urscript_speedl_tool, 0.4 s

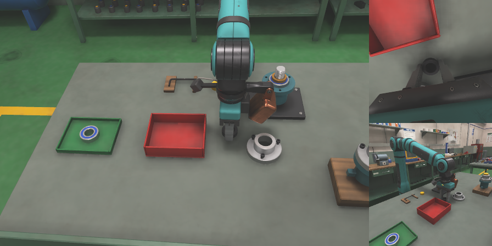R 71 649 579, 0 100 0, 13 0 99, 40. Camera 662, -5 73 68, 100 7 0

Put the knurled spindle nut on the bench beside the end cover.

speedl(in_tool([0.000, 0.000, 0.002, 0.00, 0.00, 0.00]), a=5)
rq_move(134)
